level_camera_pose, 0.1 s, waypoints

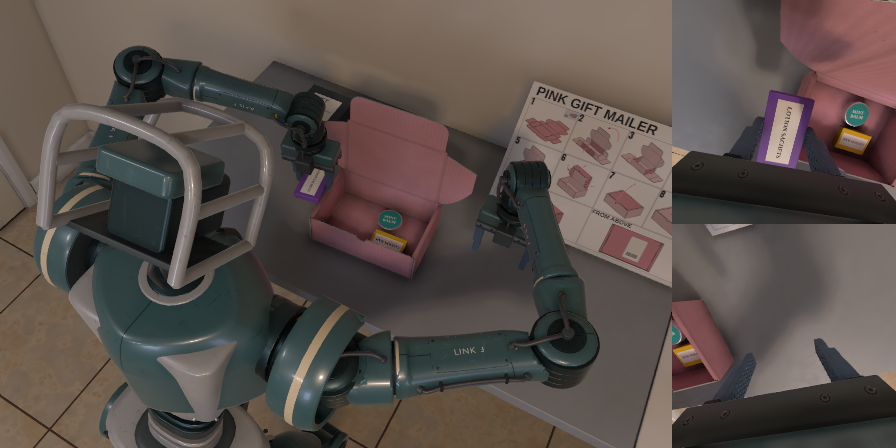R 311 972 670, 0 100 -1, 87 0 -49, 82. L -46 978 864, 5 99 12, 94 0 -35, 55. Base. Camera 1964, 0 80 60, 100 0 0
R578743417500600499587500451082 L488745466505599512594500465055 B500500500

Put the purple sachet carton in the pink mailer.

L496745464506599512591500459052 B501500500
